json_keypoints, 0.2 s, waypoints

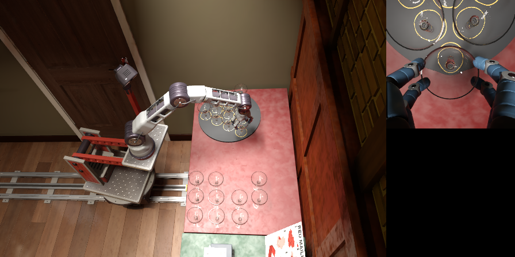R 904 283 133, -9 10 -99, 74 67 0, 74, tips 18 -47 147, 18 43 147, -18 42 146, -18 -44 146. Base. Camera 1168 -876 1852, -27 50 -82, 95 28 -13
{"arm": {"points": [915.4, 270.6, 251.5, 869.1, 251.5, 132.7, 939.2, 314.8, 132.8], "thumb": [18.2, -47.3, 146.7], "index": [18.4, 43.2, 146.6], "middle": [-18.4, 42.4, 146.3], "ring": [-18.4, -44.1, 146.2]}, "base": [0.0, 0.0, 0.000]}

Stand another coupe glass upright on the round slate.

{"arm": {"points": [913.7, 272.8, 237.8, 872.9, 258.8, 118.9, 932.0, 312.1, 119.0], "thumb": [18.1, -39.7, 146.7], "index": [18.4, 27.9, 145.4], "middle": [-18.4, 26.1, 144.4], "ring": [-18.4, -26.1, 144.3]}, "base": [0.0, 0.3, 0.000]}
